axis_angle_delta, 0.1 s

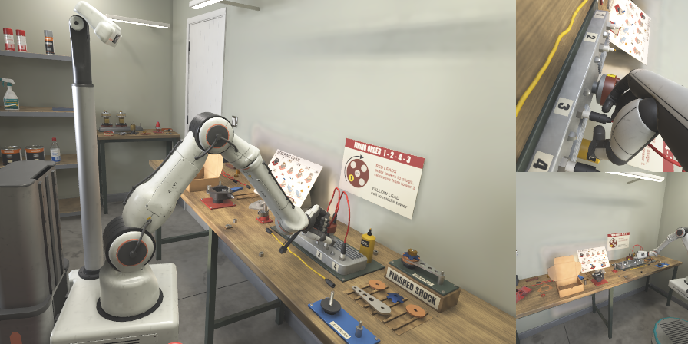R 777 234 99, 87 -6 -49, 10 99 6, 16, tips 24 40 155, 24 94 157, 8 61 105, -14 58 93, -31 56 84. Base. Camera 158 -833 681, 26 93 -27, 97 -25 8

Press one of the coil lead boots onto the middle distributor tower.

position: -0.6 0.0 0.2; rotation: -0.28 0.96 0.05 0.1; gripper: 3.0; thumb: -0.2 -1.1 0.6; index: -0.2 1.1 0.6; middle: 0.0 0.0 0.1; ring: 0.0 -0.1 0.1; little: 0.0 0.0 0.0
